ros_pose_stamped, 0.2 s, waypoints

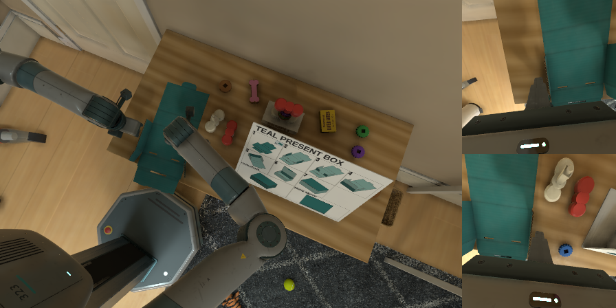R 530 -59 59, -1 -2 -100, 29 -96 1, 0. L 459 162 56, -1 2 -100, 27 -96 -2, 0. Base. Camera 485 -264 1009, 11 9 -99, 57 -82 -1
right_pose: {position: {x: 0.5295, y: -0.0585, z: 0.0591}, orientation: {x: 0.989, y: 0.147, z: -0.008, w: 0.008}}
right_gripper: {position: 0.0000}
left_pose: {position: {x: 0.4586, y: 0.1621, z: 0.0559}, orientation: {x: -0.991, y: -0.137, z: 0.002, w: 0.008}}
left_gripper: {position: 0.0000}
base: {forward: 0.0000, left: 0.0000, turn_left: 0.000}

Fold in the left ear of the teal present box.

right_pose: {position: {x: 0.5401, y: -0.0625, z: 0.0755}, orientation: {x: 0.986, y: 0.147, z: -0.080, w: 0.020}}
right_gripper: {position: 0.0150}
left_pose: {position: {x: 0.4383, y: 0.1665, z: 0.0531}, orientation: {x: -0.999, y: -0.046, z: 0.004, w: 0.015}}
left_gripper: {position: 0.0001}
base: {forward: -0.0001, left: 0.0001, turn_left: 0.000}
